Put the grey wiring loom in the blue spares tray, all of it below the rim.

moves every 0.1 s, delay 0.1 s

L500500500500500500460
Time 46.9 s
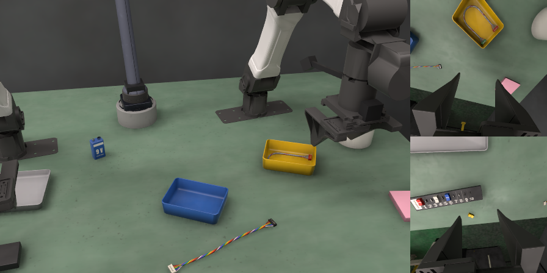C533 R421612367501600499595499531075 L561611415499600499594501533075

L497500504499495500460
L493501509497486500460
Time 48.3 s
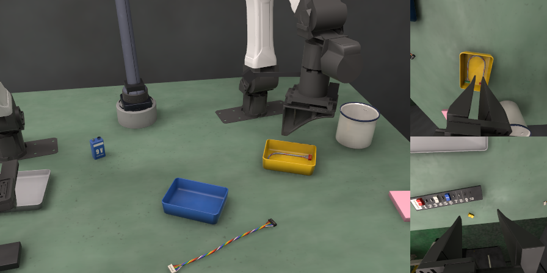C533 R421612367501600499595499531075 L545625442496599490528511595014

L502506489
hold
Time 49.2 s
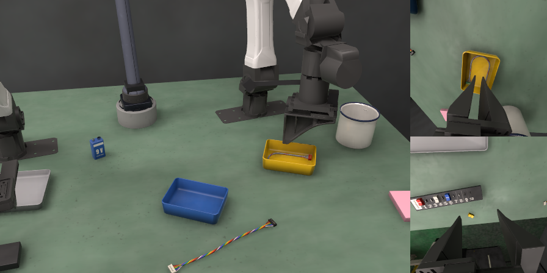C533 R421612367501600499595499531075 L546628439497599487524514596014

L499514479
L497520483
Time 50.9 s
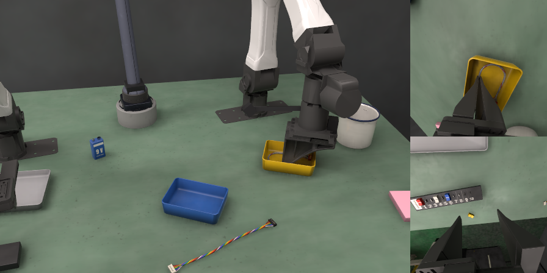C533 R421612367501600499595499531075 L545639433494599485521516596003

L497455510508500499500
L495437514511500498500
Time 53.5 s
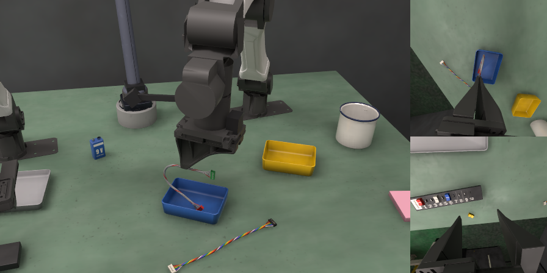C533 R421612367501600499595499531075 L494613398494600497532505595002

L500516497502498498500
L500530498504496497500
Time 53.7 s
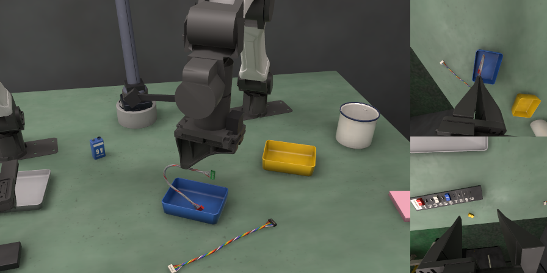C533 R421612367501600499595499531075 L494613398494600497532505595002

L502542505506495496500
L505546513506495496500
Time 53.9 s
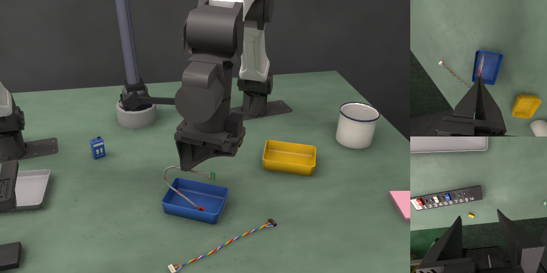C533 R421612367501600499595499531075 L494616398495600499532503595002

L506546520505496496500
L506544522504497497500
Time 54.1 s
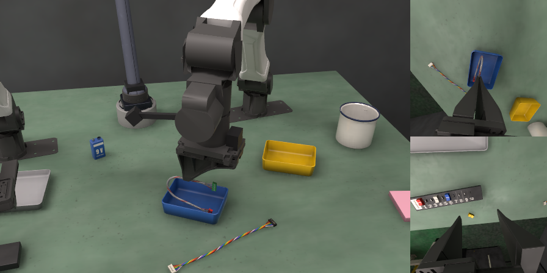C533 R421612367501600499595499531075 L494623401497600504530497595002

L504537516503498498500
L503531509502499498500
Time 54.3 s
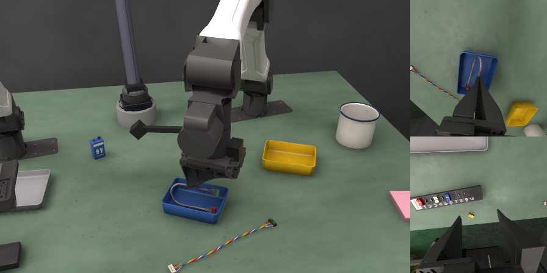C533 R421612367501600499595499531075 L496630406499600509529491595002

L501520501
hold
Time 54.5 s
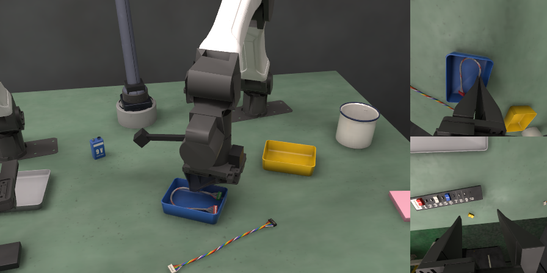C533 R421612367501600499595499531075 L496635409500599512528488595002

hold
hold
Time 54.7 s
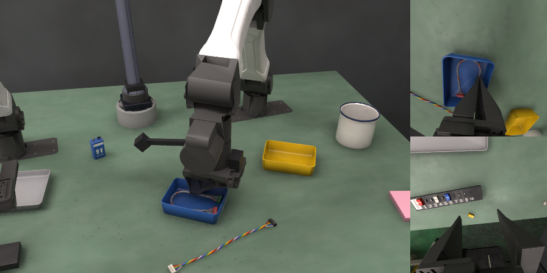C533 R421612367501600499595499531075 L496637409501599512528488595002

hold
hold
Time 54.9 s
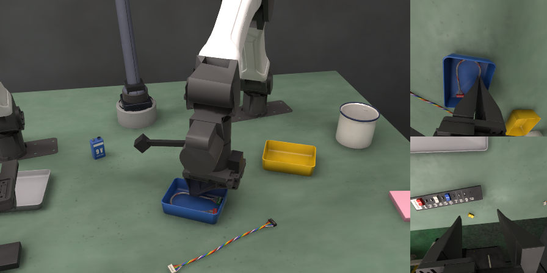C533 R421612367501600499595499531075 L496637409500599511528489595002

L500502499499499499512
hold
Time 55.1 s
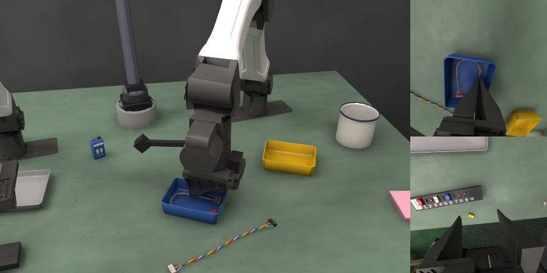C533 R421612367501600499595499531075 L496637408500599511528489595004

hold
hold
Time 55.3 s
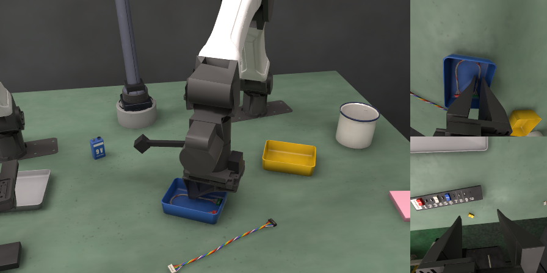C533 R421612367501600499595499531075 L496638409500599511528489595014

L501498499
L502486501500499500500
L502471504501500500500
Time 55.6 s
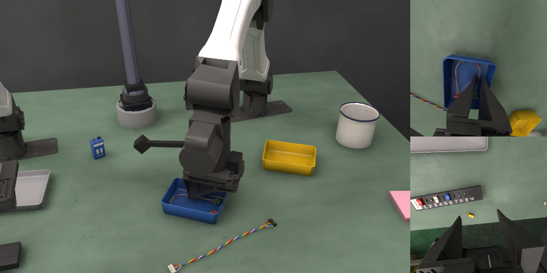C533 R421612367501600499595499531075 L496638409500599511528489595014

L502451504500500501500
L501439506499500501500
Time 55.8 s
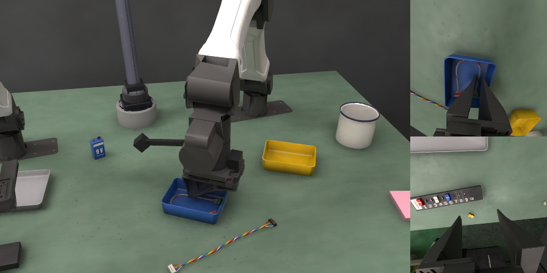C533 R421612367501600499595499531075 L496636408500599510528490595014

L502439508499500502500
L503448509499500501500
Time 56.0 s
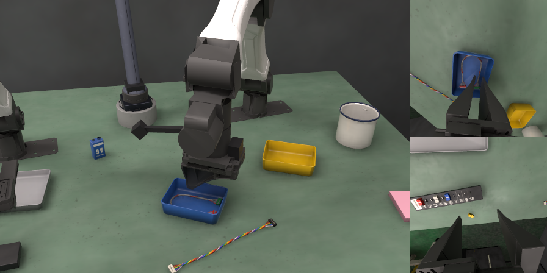C533 R421612367501600499595499531075 L496627407499600507528493596014

L503465510500500501500
hold
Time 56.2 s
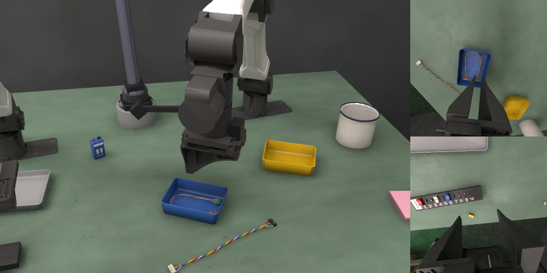C533 R421612367501600499595499531075 L496619407498600505528496596014

L501491508
hold
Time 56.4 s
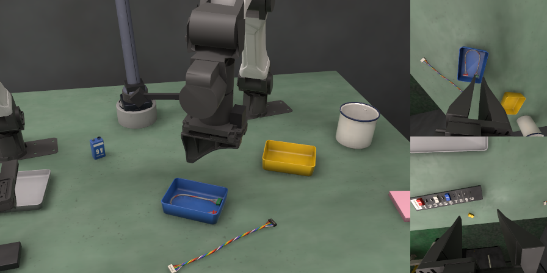C533 R421612367501600499595499531075 L497615408498600504528496596014

hold
hold
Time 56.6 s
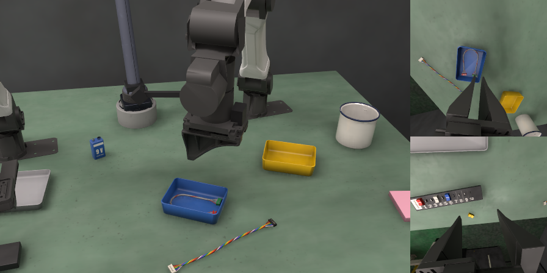C533 R421612367501600499595499531075 L497614409498600505528495596014

hold
hold
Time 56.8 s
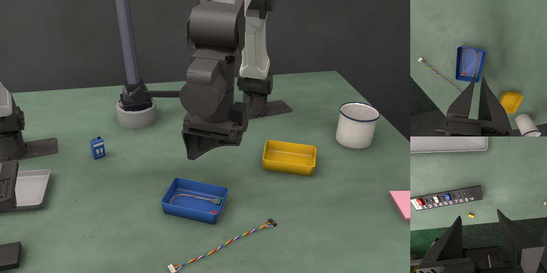C533 R421612367501600499595499531075 L497614409498600506528495596014

hold
hold
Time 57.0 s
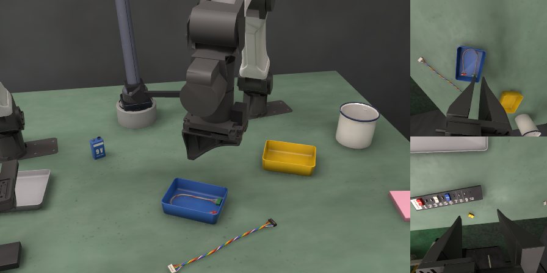C533 R421612367501600499595499531075 L497614409498600506528495596014

hold
hold
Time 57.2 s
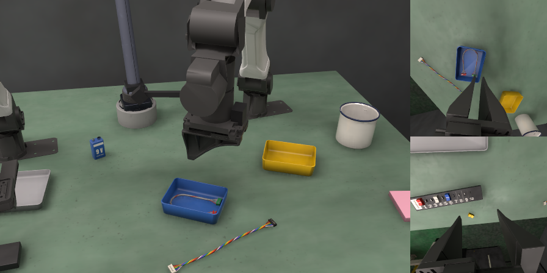C533 R421612367501600499595499531075 L497614409498600506528495596014

hold
hold
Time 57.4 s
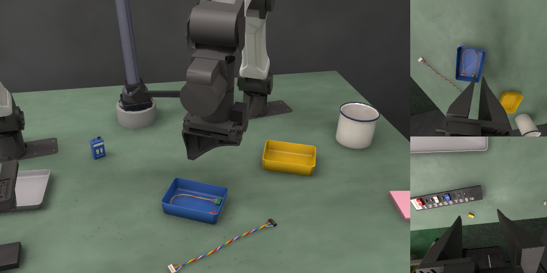C533 R421612367501600499595499531075 L497614409498600506528495596014

done
